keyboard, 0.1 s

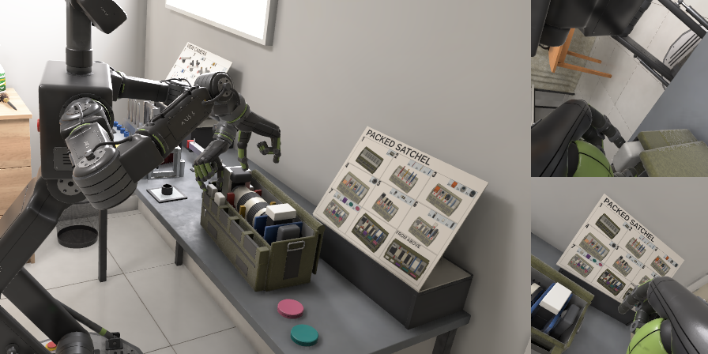R 44 450 1188, 16 98 8, 88 -17 43, 41, tips 15 8 124, 15 85 126, 6 44 74, -10 41 66, -22 39 59. L -80 672 1514, 30 90 -32, 87 -12 49, 15, tips 16 -26 124, 16 -66 126, 7 -45 63, -10 -43 56, -22 -42 51. Base. Camera 814, 5 38 92, 99 -12 0

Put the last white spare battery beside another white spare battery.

L> r7 thumb -1 0 0
